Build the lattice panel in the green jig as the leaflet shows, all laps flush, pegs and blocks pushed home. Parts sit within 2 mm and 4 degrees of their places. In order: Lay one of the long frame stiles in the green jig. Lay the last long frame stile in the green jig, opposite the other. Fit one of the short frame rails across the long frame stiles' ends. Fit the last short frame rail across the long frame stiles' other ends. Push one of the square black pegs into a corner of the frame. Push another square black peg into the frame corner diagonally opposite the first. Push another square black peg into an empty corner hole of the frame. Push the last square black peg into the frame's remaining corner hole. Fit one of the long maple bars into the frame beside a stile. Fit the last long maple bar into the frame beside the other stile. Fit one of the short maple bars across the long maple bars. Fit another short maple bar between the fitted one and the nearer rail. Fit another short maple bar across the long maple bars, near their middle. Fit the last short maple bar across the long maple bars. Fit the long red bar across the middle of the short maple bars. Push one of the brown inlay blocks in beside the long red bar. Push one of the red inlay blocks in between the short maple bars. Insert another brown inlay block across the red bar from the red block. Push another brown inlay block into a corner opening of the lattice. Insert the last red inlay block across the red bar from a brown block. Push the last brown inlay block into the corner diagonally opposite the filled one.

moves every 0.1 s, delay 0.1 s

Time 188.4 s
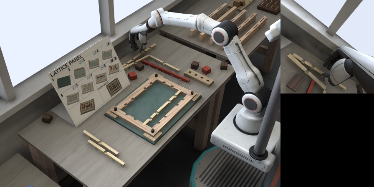C542 R495818701500600500424500565024t522544677i533589678m509589678r486557594l470556585e598735614

hold
hold
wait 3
R500504499
R500510499500501500500
R500516499
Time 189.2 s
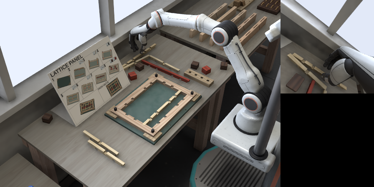C542 R495820701500600499424500565024t522544677i533589678m509589678r486557594l470556585e598735614

R501518500
R501516499501500501500
R501510500
R501504499
R501501500500500500500t500499500
